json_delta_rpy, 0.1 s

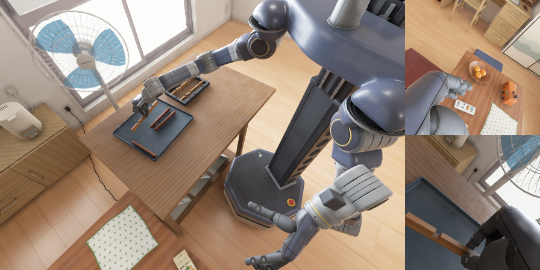R 575 -382 72, 0 -1 -100, 62 -78 0, 0, tips 15 38 125, 16 57 126, 7 44 67, -10 41 59, -22 40 54. L 404 300 306, 67 -55 -50, -46 -83 31, 96, tips 15 12 123, 21 -106 124, 4 -106 125, -13 -107 122, -28 -104 102. Base. Camera 514 338 815, -17 -54 -82, -93 37 -5

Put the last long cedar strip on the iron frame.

{"right": {"position": {"x": -12.3, "y": -6.3, "z": 0.9}, "rotation": {"roll": 0.0, "pitch": 0.1, "yaw": 7.7}}}
